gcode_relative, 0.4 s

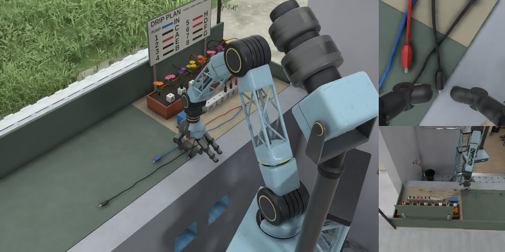R 547 -258 944, -1 10 -99, -99 -16 0, 22, tips 0 -24 158, 30 125 157, 0 22 160, -30 124 157. Camera -88 957 2276, 36 -67 -65, -88 -47 0

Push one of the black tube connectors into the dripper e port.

G91 G1 X3.3 Y-5.5 Z-19.2 A-0.1 B0.1 C3.0 S22.1
